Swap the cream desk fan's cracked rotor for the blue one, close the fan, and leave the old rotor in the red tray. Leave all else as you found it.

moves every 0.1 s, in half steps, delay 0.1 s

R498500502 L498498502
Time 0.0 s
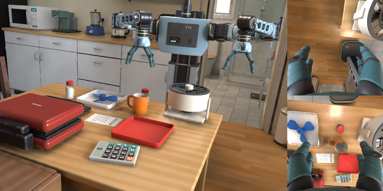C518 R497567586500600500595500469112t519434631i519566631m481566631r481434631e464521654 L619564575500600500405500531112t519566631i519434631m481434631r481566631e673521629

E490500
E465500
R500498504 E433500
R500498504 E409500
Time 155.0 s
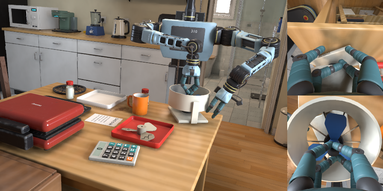C518 R559595566500600501401500513000t520490630i519500627m481510631r481499628e494533606 L587615554459590517462500407045t518531631i519469631m481510615r481516630e661539595

Rt499502500i500506503m500496499r500495502
Ri500507503m500497499r500494502
Rt498502500
Rt498502499i500507503m500498499
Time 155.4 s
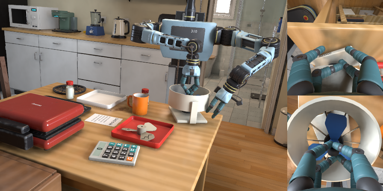C518 R559595566500600501401500513000t520489631i519501627m481510631r481498628e494532606 L587616554459590517462500407045t518531631i519469631m481510614r481517630e661539595

Rt498501499i500508503r500494502 Lr500490496
Lr500487495
Lr500485494
R498498501r500494502 Lr500484493
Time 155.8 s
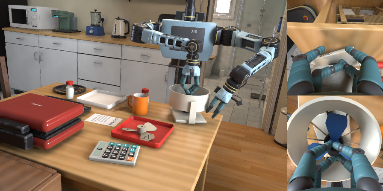C518 R559595566500600501401500513000t520489630i519502627m481511631r481497628e494533606 L587616554459590517462500407045t518531631i519469631m481511614r481517630e661539595

Rt499502500i500506503m500497499r500495502
Rt499503500i500505503m500496499r500496502 Lr500484493
Rt498504499i500502502m500495498r500499501
Rt499503499i500503502r500498501 Lm500490507r500501499
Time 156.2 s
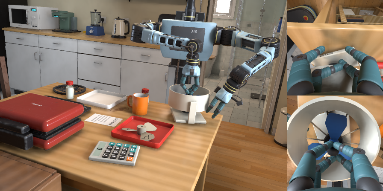C518 R559595566499600501401499514000t520489631i519503628m481510631r481496629e494532606 L588616554459590517462500407045t518531631i519469631m481511614r481516630e661539595

Rt499499499i500507502m500501499r500493501 L497496503t500512500i500489500m500449517r500526501
R498498501t499490500i500517503m500510500r500484502 L499494503m500449516r500527501
R498496501t499484500i500523503m500517501r500477503 L501490502t500509500m500453510r500526501
R498490501t499484500i500524503m500516501r500475504 L501486504m500461503r500511500
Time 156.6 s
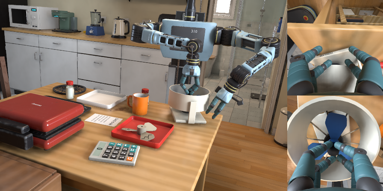C518 R559594566499600501401499514018t520481631i519515630m481517631r481491628e494532606 L588615554459590517462500407065t518541631i519460631m481468631r481540631e661539595

R498478501t499489500i500514501r500476503 L515470494m500485500r500502500
R493462503t499496500i500506500r500489500 L526456489m500499500
R468448511500504500500r500497500 L542438485m500506500
R437444519500508500500t500501500r500502500 L553426481
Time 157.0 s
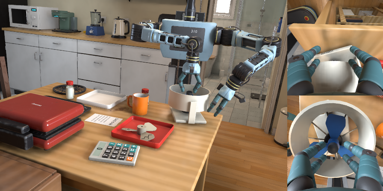C518 R558590566500600500401499514041t519471631i519528631m481527631r481470631e493530606 L591609552459590516462500407067t518542631i519459631m481455631r481543631e664537597

R408454524500510500500t500501500 L543422485
R396468527500512500500 L526424490499500498500e514470507
R405482526500512500500 L520418492498494490500e510464509
R422490521500510500500 L525410488495484483500e507452508
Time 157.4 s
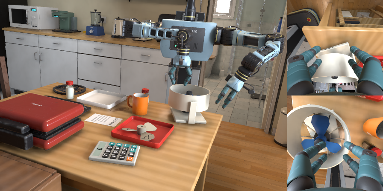C518 R543583570500600500402500521040t519472631i519528631m481528631r481472631e478528611 L597597550460590516463500407067t518542631i519459631m481458631r481542631e668532599

R450496516 L549408476492472471500e508454510
R473498509 L569416463491464461500e503454507
R490498506501502502500 L585430455490460454500e493458499
L588446451491458452500
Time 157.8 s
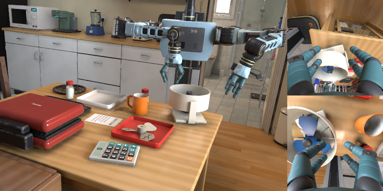C518 R537583571500600500403500523040t519472631i519528631m481528631r481472631e473527614 L607583544476597506480501402067t518542631i519459631m481458631r481542631e669525601

L578460458495460455500
L562470466495466461500
L537480479498478473500
L520490490
